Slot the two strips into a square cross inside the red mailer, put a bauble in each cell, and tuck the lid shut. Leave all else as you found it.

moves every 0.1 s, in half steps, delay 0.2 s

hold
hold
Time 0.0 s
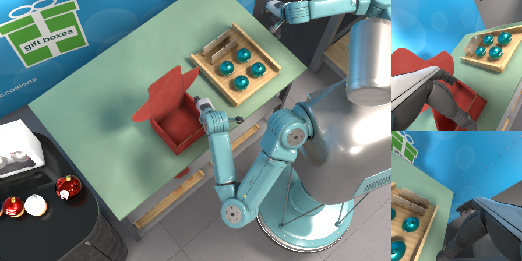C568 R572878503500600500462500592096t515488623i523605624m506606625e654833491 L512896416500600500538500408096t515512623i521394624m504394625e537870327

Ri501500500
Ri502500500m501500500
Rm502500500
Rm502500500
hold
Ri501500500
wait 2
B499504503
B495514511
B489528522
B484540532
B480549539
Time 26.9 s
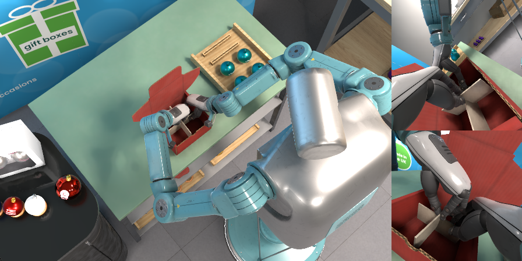C568 R496919429470594483432491573003t515537624i523556625m507554626e590855452 L488915422499599517430511430002t515463625i522449626m504444625e484874330

R524432514501498498500t500491500i500512500m500511500e518456537 L501490502496490501500t500510500i500489500m500491500
R538430525505494495500t500493500i500511500e528448544 L501484502496488499500t500506500i500489500m500491500
R553430538508492490500i500508500m499504500e542442549 L500484500494486500500t500501500i499494500m500494500
R571448549509488485500i500502500e557442551 L501484502494486500500t500498500i499499499m500498500
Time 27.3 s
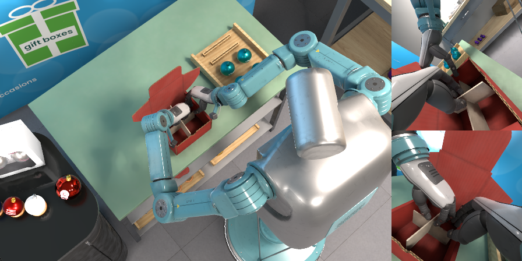C568 R502905432471594484431491571023t515528624i523567625m507565625e595847460 L488913422498599514434509425021t515472625i522438626m504435625e484874330

R581466557510486483500i500498500e569448548 L499484504494486500500m500503500
R589492561510486483500i500496500e575460540 L502490506492480500500
R589510563510486485500e577470531 L502494508488474501500
R589522561510486485500e577476525 L503498510485470500500
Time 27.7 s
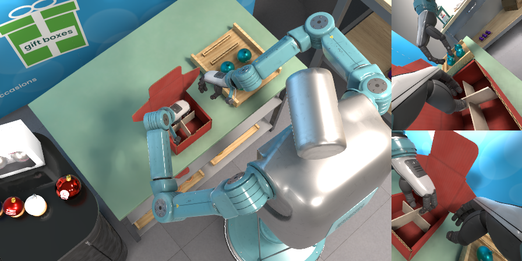C568 R519898444483598489424494564025t515527624i523568625m506566625e608836470 L488910422497600509443505418019t515470625i521437625m504435625e484874331

R589528561510488485500e575480519 L501500512485468500500
R587530562510488485500 L502502514485466500500
R584532558510488485500 L502502514485466500500
R564542545509490487500 L503502512487470499500
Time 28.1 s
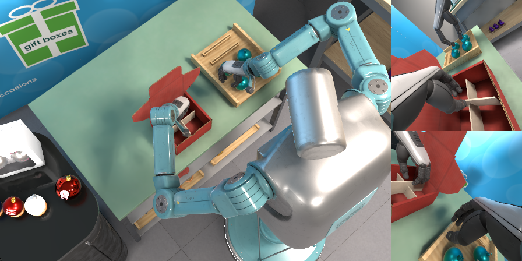C568 R535902456492600495418497558024t515527624i523566625m506566625e620833474 L489910424496600499461497408019t515470625i521437625m504436625e484874333

R539550529506494492500 L502502508492476500500
R518536512 L501500504496486499500
R507514502
hold
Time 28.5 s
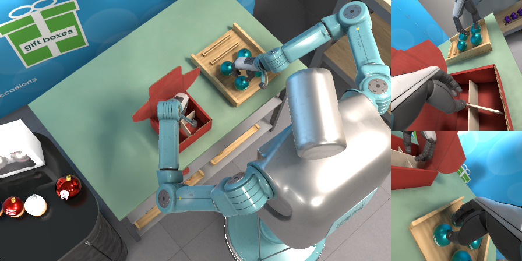C568 R547911465500600500415500552024t515527624i523566625m506566625e632834475 L489911426498599490480490402019t515470625i521437625m504436625e486876338

R500500500
hold
R498508501t500505500i500495500m500495500 L498504501
R500520500e491506498 L498508501
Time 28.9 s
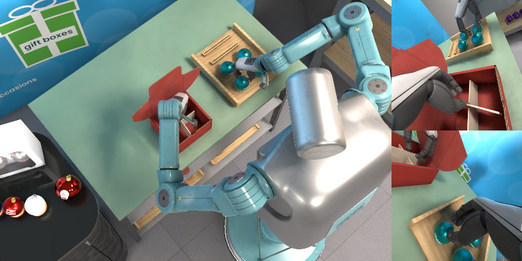C568 R547912465500600500415500552024t515527624i523566625m506566625e632834475 L489910426498599490481490402019t515470625i521437625m504436625e486876338

R500522500t500505500i500495500m500495500 L498514501
R500512500t500505500i500495500m500494500 L500518500
Rt500504500i500495500m500495500 L500522500
Rt500504500i500495500m500495500 L500526500
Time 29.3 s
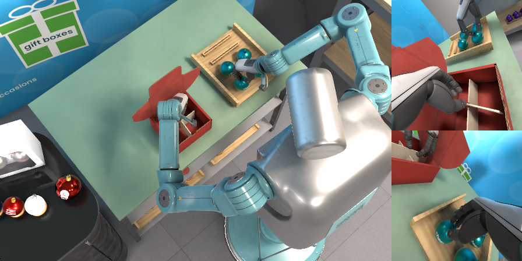C568 R547915465500600500415499552013t515533624i523561625m506560625e631835474 L489912426498599490481490402019t515470625i521437625m504436625e487876338

Rt500499500i500495500m500494500 L500526500
Rt500499500i500495500m500493499 L502524499
Ri500494500m500493499 L502516499
Rt500506498i500499499m500497498 L501516498
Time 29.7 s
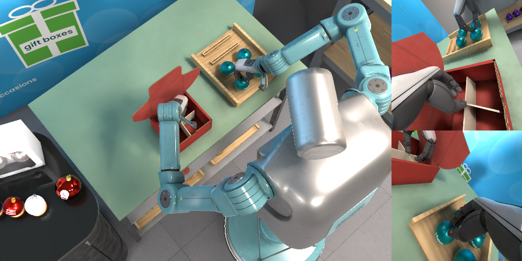C568 R547914465499600501415499552009t515532625i524555626m506557627e631835475 L489916426498599490481490402019t515470625i521437625m504436625e488877338

Rt500510497i500499498m500498498 L499512498
Rt501513496i499498498m500498498 L499506498
R495490497500498500500i499496498 L501498498t500499499
R485462491500494500500t500509498m500496499 L501490498
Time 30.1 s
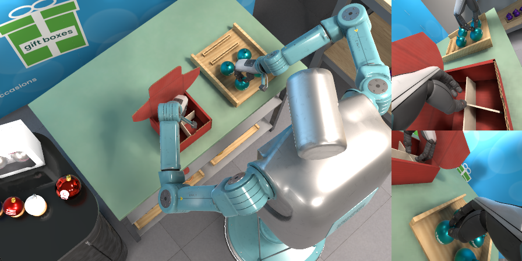C568 R547915465499600500415499552003t516536624i524553625m506554624e631835474 L489916426498599490481489402019t515470625i521437625m504436625e488877338

R462440481501488504500t500508498 L500468500
R433442466503480505500 L500440500t500500501
R414450457504472507500m499495498e433476497 L490428486
R405454453505470509500e426474493 L473430462504500501500
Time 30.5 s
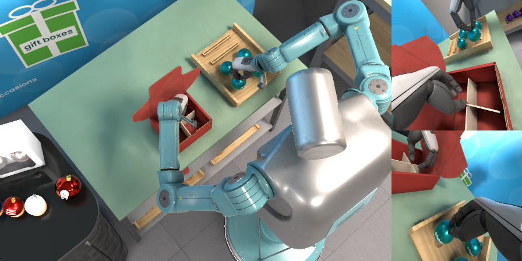C568 R540905461497600501411497545002t516536624i524553625m507554625e626831475 L489910426498599490480490402018t515469624i521437625m504436625e486875338

R404454451505470511500e425474489 L458442437509500502500
R406458449505470509500 L448456421509502502500
R406464449505470509500 L442464414509502502500
R403472447503470512500 L441466412511500501500
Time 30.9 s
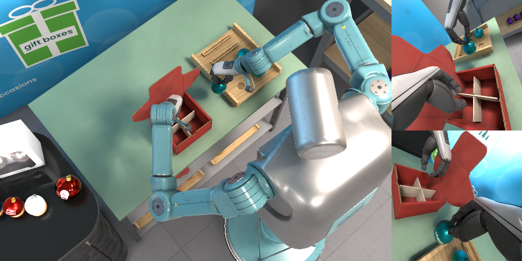C568 R520896450491600503403490524002t516536624i524553625m506553625e610826473 L481897414497600495480494402018t515469625i521437625m504436625e480870326

R404482441503470512500e423496467 L441466412511500501500
R406490436505470511500e419496460 L441466412511500501500e496456400
R406498436505470509500 L445468419509500502500e504458412
R406502436505470509500 L455474433507500502500
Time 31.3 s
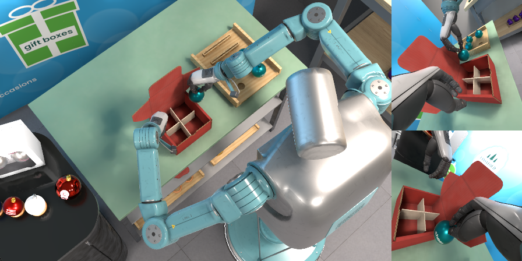C568 R502892440484599503401484505002t516536624i524553625m506553625e598825468 L471891398495600502480501402018t515469625i521437625m504436625e478864310

R412504441505474509500 L472482456
R423512444502482508500e442536445 L487494481
R446514461502488506500e464542460 L497500497500500500500
R476510481
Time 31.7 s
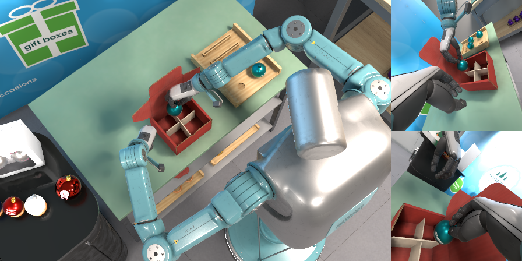C568 R483892426477597502404478485002t516536624i524553625m506553625e581824456 L463886386494600507480505402018t515469625i521437625m504436625e479856295

hold
L500500500
hold
hold
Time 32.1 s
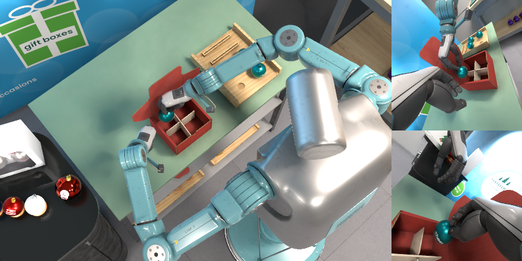C568 R478893422476597502405476481002t516536624i524553625m506553625e577829451 L463886386494600507480505402018t515469625i521437625m504436625e479856294

hold
R499524502e501526496
R497548505e501550489
R497562503e504566484
R499564502e507570480
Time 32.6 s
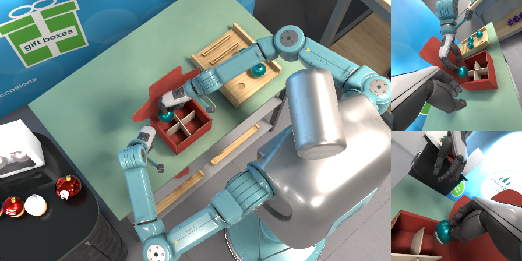C568 R478897422476597502405476481002t516536624i524553625m506553625e577835450 L463886386494600507480505402018t515469625i521437625m504436625e479856294

R500566500e508570475
R501562502e507564471
R500548500e506548476
R500532500e502530483
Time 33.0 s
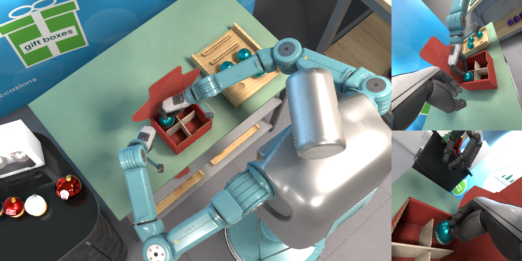C568 R477910423476597502405476481002t516536624i524553625m506553625e578849445 L463886386494600507480505402018t515469625i521437625m504436625e479856294

R500516500
hold
hold
R500500500
